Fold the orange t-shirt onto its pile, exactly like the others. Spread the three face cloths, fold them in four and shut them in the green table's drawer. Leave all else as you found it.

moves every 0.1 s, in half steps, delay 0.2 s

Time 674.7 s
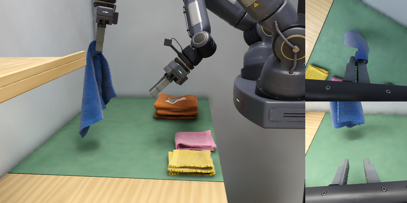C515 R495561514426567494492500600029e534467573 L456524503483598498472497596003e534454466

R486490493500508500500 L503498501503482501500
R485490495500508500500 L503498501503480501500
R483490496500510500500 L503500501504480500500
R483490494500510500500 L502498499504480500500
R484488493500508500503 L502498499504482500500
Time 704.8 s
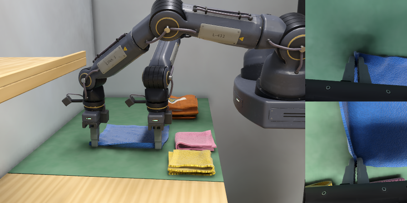C515 R501601497501600506512494599004e521505558 L448601505496600507511493599006e509500470

R506456532494500500500 L508456529493500503500
R507460534493500499500 L507460534494500502500
R508464536494500500500 L506462536494500502500
R509466537494500500500 L507466538495500504500
R510468541492500501500 L508468540493500505500
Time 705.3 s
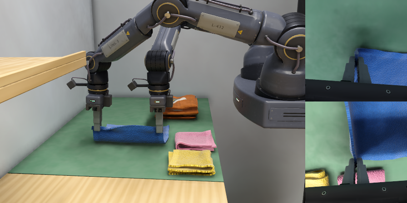C515 R502590505500600500512500599004e521496570 L450590513493600502511499599006e511492476

R509470544492500501500 L508472542493500503500
R509478544492500501500 L509478544493500503500
R509486544491500499500 L509486544493500503500
R510498546489500500500 L510496546491500504500
R509506548490500502500 L509506548491500504500
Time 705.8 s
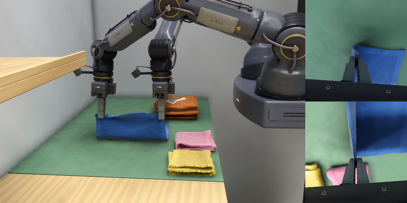C515 R504583516499600493512507599004e525488585 L451583524490599496511505599006e514488486

R509514548490500502500 L508514546491500504500
R511518547492500501500 L509518544493500503500
R509522544492500501500 L508522542493502505500
R509526539492500501500 L508526540493502505500
R509530539492500501500 L509530537493500503500
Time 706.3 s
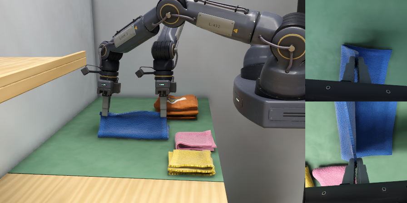C515 R506586529498599485512515598004e529488600 L453586537487598488511513598006e516493499

R509530537492500501500 L509530537493500503500
R509530539491500499500 L509530537493500505500
R509526533492500501500 L506526532495500504500
R506516521 L506516519
hold
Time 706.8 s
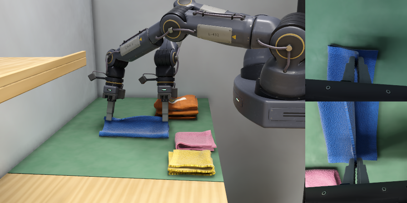C515 R508594540498597477512523597004e534492612 L455594547484597482511520597006e519504510

hold
L501498497
hold
hold
hold
hold
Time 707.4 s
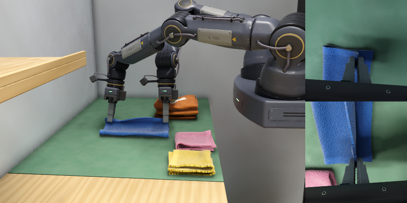C515 R509596542497597476512524596004e535494615 L455596549484597481511521597006e520508513

R503500497 L501498497
R502500495 L500498496
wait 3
R502502499 L504502498
R502508499 L504506498
R503510501 L506508500500502500500
R503510501 L504508500
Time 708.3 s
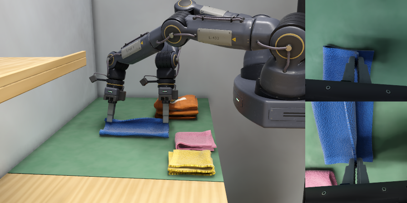C515 R509596541497597476512524596004e535494614 L455596549484597481511521597006e520508513

R504508500498498501500 L504506500
R503506501 L504504500500500500497
R503502501 L504500500
R503500501502500499510 L504498500500500500504
R503498501502500499506 L503498501
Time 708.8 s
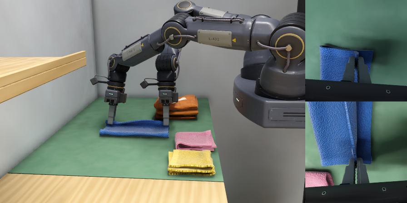C515 R509599542497597476511525596004e534496615 L456598549484597481512521597006e520510513

R502498499500500500515 L503498501500500500514
R502498499500500500500
R503498501502500499520 L502496499501500502514
hold
R502498499503500501507 L502496499502500499506
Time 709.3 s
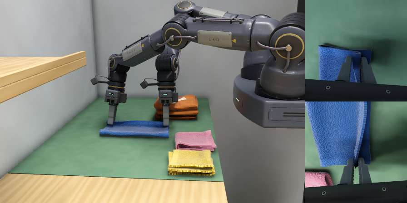C515 R509599542498597476511524596013e534496615 L456598550484597481512521597018e520510514

R502498499
R502496499503500501503 L503498501502500499504
R501496502 L503496501
R501496502504500498500 L503494501
R502490504506500500500 L503490501504502500500
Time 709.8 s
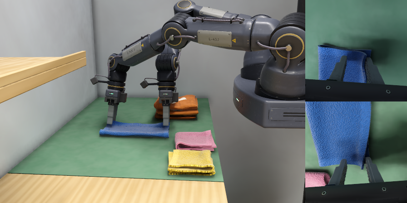C515 R509598543498598478511522597037e534495614 L456598550484597482512520597037e520510514

R503482503506500500503 L503484503506504500503
R504478505508500499500 L503476503506506500500
R503474503510500498500 L504472505508508499500
R502472504511500500500 L504472505508508499500
R502474504509500501500 L503474503508506499500
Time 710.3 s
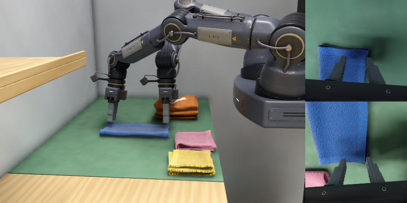C515 R509595544498599483511517598040e534491613 L456595551484598486515516598040e520506512

R502478506508500499500 L503478503508506499500
R502482504506500498503 L503484501506504500503
L503490501
hold
hold
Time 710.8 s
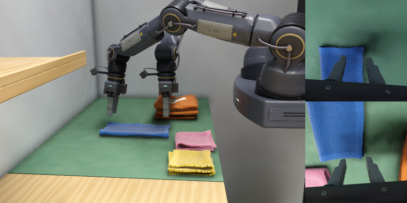C515 R509589546499600490511510599040e535486610 L456589553484599494520509597040e519499508

L501498497500500500503
hold
hold
hold
R503496497501508502500 L503496492500502500500
R502496495501514502500 L504492483502502499500
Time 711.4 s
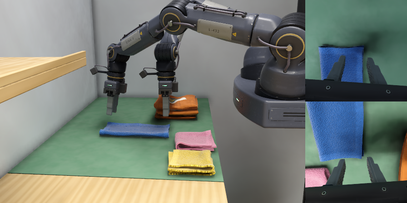C515 R509589546499600491511509599043e535486610 L456589553484599494520509597043e519499508

R501496493500518500500 L504488477
R501496493500522500500 L503488475504502498500e491484471
R501494493500526500500 L502488473e491484467
R501494491500526500500 L503488471504502498500
R501494491500528500500 L504488472504504498500
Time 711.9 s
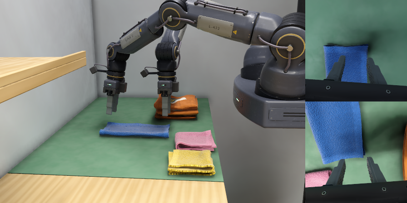C515 R509588545498600491524509597043e535484609 L457587549485599496522508597043e518495504

R502494488500530500497 L504486468504504500500
R502494488500530500500 L504486468504502500500
R503494490501532502500 L504484466504502498500
R501494491501532502500 L505486465504504498500
R500494489500532500500 L507484463504504498500
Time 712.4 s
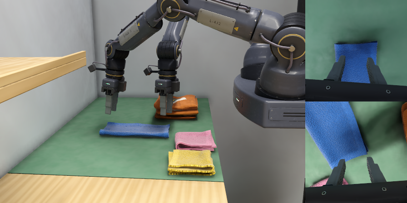C515 R509587542496600492549509587043e534482606 L457584541485599500524504597043e516488495

R500494489500532500500 L507484463
R501496491501532502500 L507484463502502499500
R501496491499532503500 L506484461502504499500
R501498491498532501500 L506484461502504499500
R501498493500530500500 L508486462502502499500
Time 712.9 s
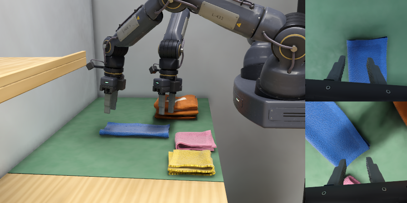C515 R509586540493600494572510569040e534479601 L458581532486599503527501596043e516481486

R501500493500530500500 L510486461502504499500
R501500491501530502500 L511486457
R501502491499532503500e494502485 L513484452499504498500
R502504488499534503500e494502485 L518484449499504498500
R501506491499536503500 L520482449499506498500
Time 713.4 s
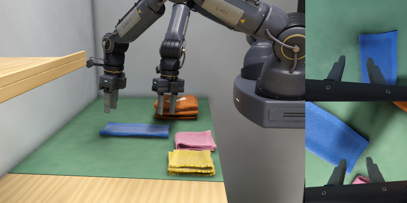C515 R509586538490599496589510545040e533477597 L460577522487599505530499595043e518475477

R501506491501534502500 L521482446
R501506491501532502500 L521484446499504498500
R501508493499530503500 L523484445499506498500
R501508493499528503500 L524484447499506498500
R502510495499524503500 L523486450497504497500
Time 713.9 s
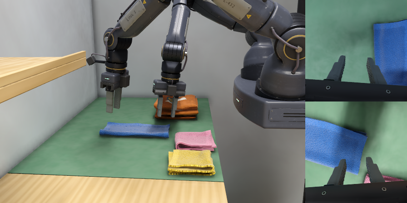C515 R508588535488599499598512516040e531477592 L464573508488599505534500594043e522469466

R500510496501518502500 L522488452497504497500
R501514497501512502500 L521488455499506498500
R501516497500510500500 L521488455499506498500
R501522497500506500500 L521490457499506498500
R502530499500504500500 L520490459499506498500
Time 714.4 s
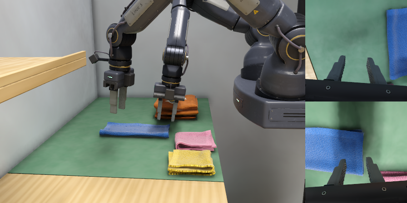C515 R508591534486599501599514496040e530478587 L470570495490599504539500592043e527463457

R502534499500504500500 L518492460499506498500
R502532499500504500500 L518492465499506498500
R502528499 L516492470
R503522501499502503500 L513494478500504500500
L508496488
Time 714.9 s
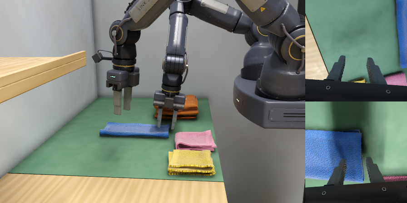C515 R508599534487599502599514491040e527483584 L475568484492600504544500590043e532460450

R503502501
R503500501500500500500
hold
hold
hold
R501498502 L502500504
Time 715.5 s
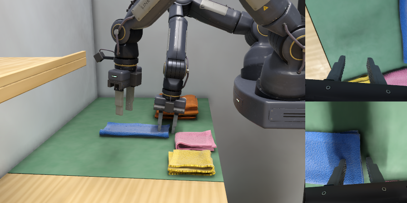C515 R508602534486599502598514490040e526485583 L476567481492600504546500589043e533459447

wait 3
R503500501
R501504502
R501506502
R501504502
R501506502
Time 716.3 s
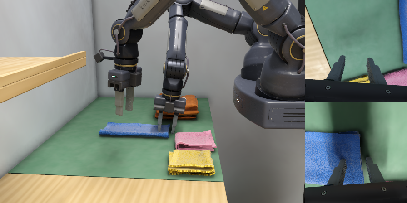C515 R508602534486599502598514490040e526485583 L476567481492600504546500589043e533459448

hold
R501504502
hold
R501504502500500500493
R499504503
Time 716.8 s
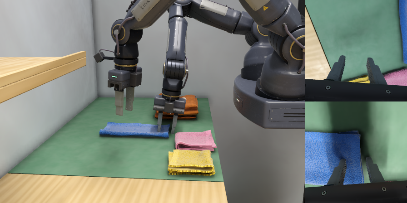C515 R508602534486599502599514490040e526485584 L476567481492600504546500589043e533459448

R496502502501500502487
hold
R496502502501502502488
R499502503
R501504502500500500495
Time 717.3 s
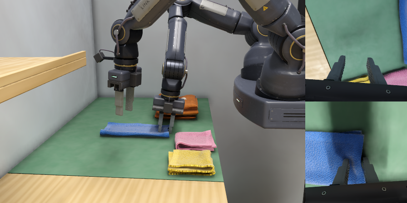C515 R507602534486599502598515490022e526486584 L476567481492600504546500589043e533459448

R499504503
R499504503499500498494
R498504501
R499504503501500497496
R499504503
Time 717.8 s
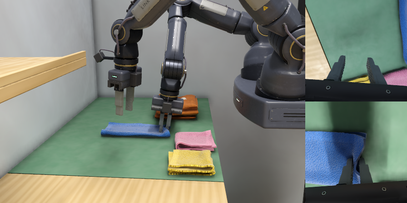C515 R506602534486599502598515490012e526486584 L476567481492600504546500589043e533459448

R499504503500500500500
R496504502
hold
hold
hold
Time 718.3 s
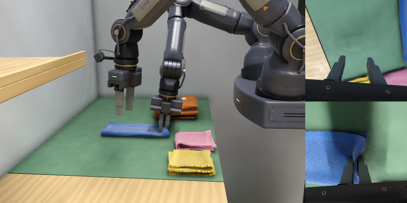C515 R505602534486599502598514490009e525486584 L476567481492600504546500589043e533459448

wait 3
R493486503499500498500
R483470505498500496500
R476458505500500494500
R476456503500500494500
R471454503500500494500
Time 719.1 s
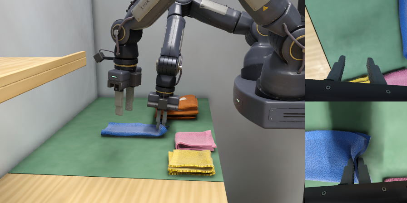C515 R503598535488599501599512490008e526485586 L476567481492600504546500589043e533459448

R469458504500500494500
R468464506499500492500
R466466507499500492500
R462468507499500492500
R459470506499500492500
